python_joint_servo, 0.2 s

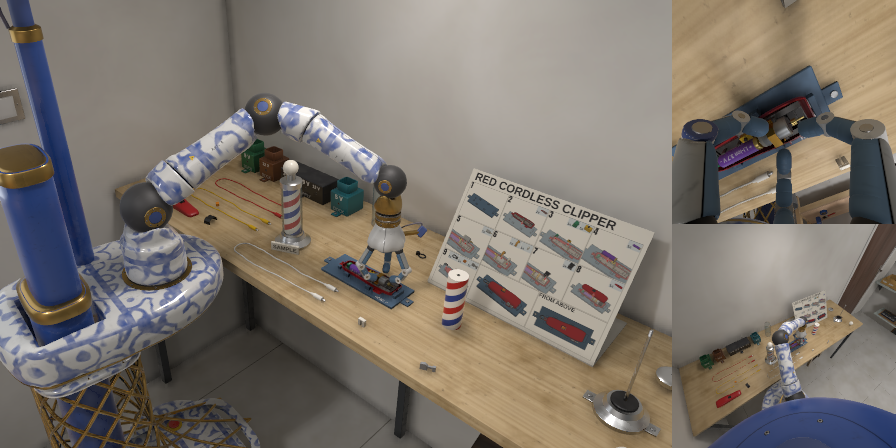R joints 3 57 -55 83 44 64 78, 486 -331 36, -6 -6 -100, -79 -61 9, 37, tips 0 -27 132, 22 13 132, -23 13 133. Torso joints 534. Base. Camera -342 -1126 872, 55 65 -52, 77 -64 1
arm.servo_j([0.061, 0.998, -0.953, 1.444, 0.764, 1.109, 1.366])
arm.gripper.move(0.037)
arm.move_thumb(0.000, -0.027, 0.132)
arm.move_index(0.022, 0.013, 0.132)
arm.move_middle(-0.023, 0.013, 0.133)
torso.move(0.534)
base.move(0.000, 0.000, 0.000)

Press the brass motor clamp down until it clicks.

arm.servo_j([0.067, 0.979, -0.956, 1.450, 0.758, 1.121, 1.357])
arm.gripper.move(0.036)
